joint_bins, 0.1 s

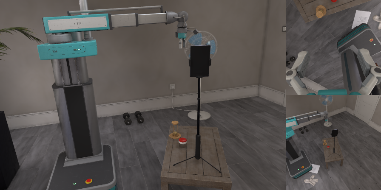R joints -82 143 162 0 -90 30, 162 778 1147, 0 1 -100, 78 -62 0, 69. Torso joints 842. Camera 1517 244 1295, -94 17 -31, 20 98 -6

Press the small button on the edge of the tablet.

128 128 128 128 128 128 251 136
